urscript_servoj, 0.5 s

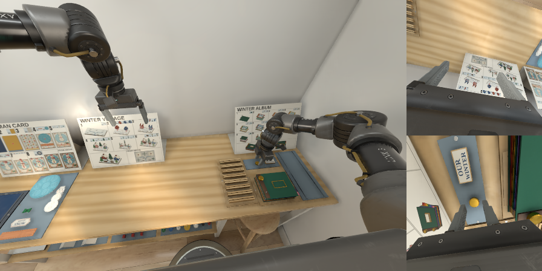R joints 79 43 -110 79 -62 -3 37, 536 -392 39, 0 0 -100, -100 0 0, 37. L joints 124 22 -120 91 -74 31 154, 563 220 379, 0 0 -100, 0 100 0, 110. Torso joints 803. Base. Camera 130 -10 714, 69 -9 -72, -13 -99 0
servoj([1.3843, 0.7496, -1.9234, 1.3836, -1.0771, -0.0487, 0.6488]) # right
rq_move(169) # right
servoj([2.1640, 0.3892, -2.0863, 1.5824, -1.2993, 0.5418, 2.6954]) # left
rq_move(0) # left
set_torso([0.803])
set_base([0.000, 0.000, 0.0000])

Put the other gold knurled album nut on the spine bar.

servoj([1.3454, 0.7310, -1.9270, 1.3374, -1.0423, -0.0516, 0.6264]) # right
set_base([0.000, 0.000, 0.0003])
